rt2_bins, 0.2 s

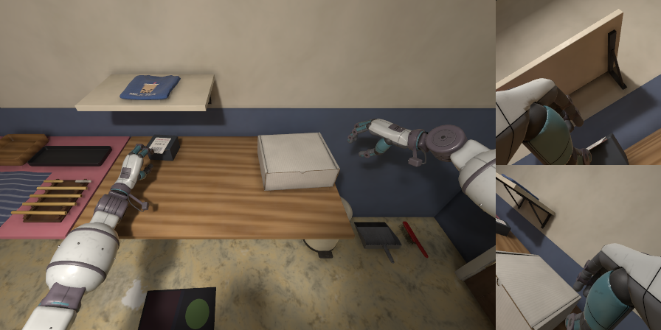R 807 -403 999, 41 29 -87, 72 48 50, 41, tips 21 27 153, 30 89 155, 6 89 155. L 859 409 886, 89 -9 -45, -45 6 -89, 40, tips 21 -27 153, 30 -88 155, 6 -88 154. Base. Head 0 43. Camera 165 0 1504, 73 0 -68, 0 -100 0

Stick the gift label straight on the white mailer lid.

0 128 128 128 128 128 128 167 128 128 128 128 128 128 128 128 128 130 129 127 128 128 128 176 128 126 128 128 131 128 128 130 128 128 128 128 128 128
